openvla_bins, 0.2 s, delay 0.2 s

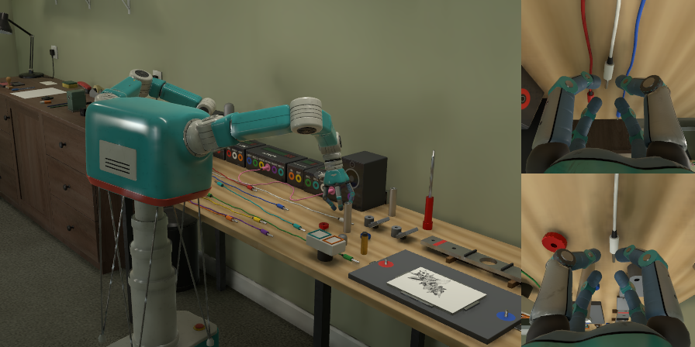R 268 109 2245, 18 98 8, 98 -17 -14, 28, tips 0 -21 123, 21 0 123, 0 21 123, -21 0 123. L -266 -89 2849, -21 83 51, -12 50 -86, 28, tips 0 21 123, 21 0 123, 0 -20 123, -21 0 123. Base. Camera 1611, 0 -95 -31

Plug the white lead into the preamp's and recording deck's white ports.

130 135 134 131 125 130 58 128 128 128 128 128 128 128 128 128 128 128 128 128 142 131 123 142 128 56 128 128 128 128 128 128 128 128 128 128 128 128 128 128 128
